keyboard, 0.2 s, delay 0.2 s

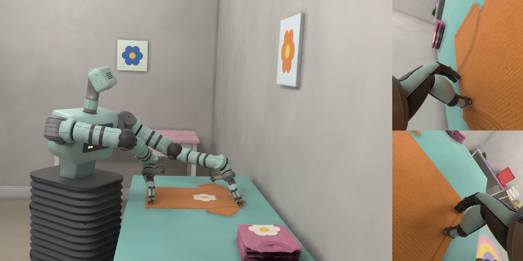R -191 639 2054, -3 100 -1, 17 -1 -99, 49, tips 13 8 105, 18 70 106, 4 71 105. L 229 639 2087, 41 91 5, -16 2 99, 49, tips 13 -9 105, 18 -70 106, 4 -71 105. Base. Camera 656, 1 14 99, 100 -4 0

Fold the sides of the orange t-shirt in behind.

R> f1 L> d1 f1
